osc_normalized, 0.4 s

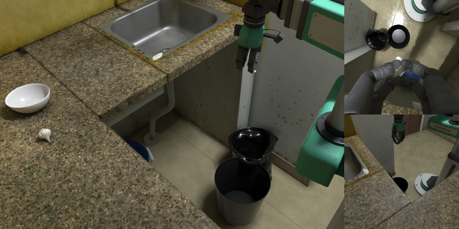R 229 484 915, -2 3 -100, -99 -14 2, 0, tips 18 -8 147, 18 6 147, -18 6 147, -18 -6 147. Camera -551 172 1522, 55 45 -70, 57 -82 -8

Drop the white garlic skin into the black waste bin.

[0.058, -0.102, 0.000, 0.000, 0.000, 0.000, 1.00, 0.000, 0.000, 0.000, 0.000, 0.000, 0.000, 0.000, 0.000, 0.000, 0.000, 0.000, 0.000]
